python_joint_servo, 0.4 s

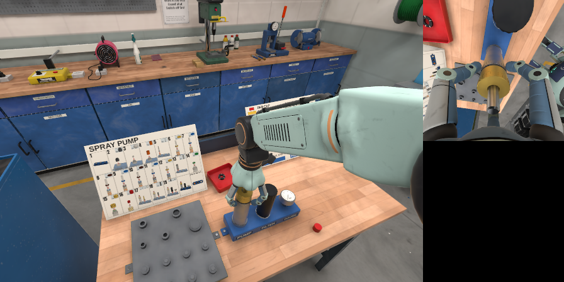R joints -17 9 106 -4 54 -167, 410 125 174, 1 0 -100, -99 -11 -1, 51, tips 0 -33 147, 29 17 147, -29 16 146. Torso joints 200. Base. Camera 62 213 669, 78 2 -62, 3 -100 0
arm.servo_j([-0.296, 0.160, 1.854, -0.063, 0.944, -2.919])
arm.gripper.move(0.051)
arm.move_thumb(0.000, -0.033, 0.147)
arm.move_index(0.029, 0.017, 0.147)
arm.move_middle(-0.029, 0.016, 0.146)
torso.move(0.200)
base.move(0.000, 0.000, 0.000)

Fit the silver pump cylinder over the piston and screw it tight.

arm.servo_j([-0.296, 0.159, 1.855, -0.063, 0.944, -2.918])
arm.gripper.move(0.028)
arm.move_thumb(0.000, -0.024, 0.145)
arm.move_index(0.020, 0.011, 0.145)
arm.move_middle(-0.022, 0.012, 0.145)
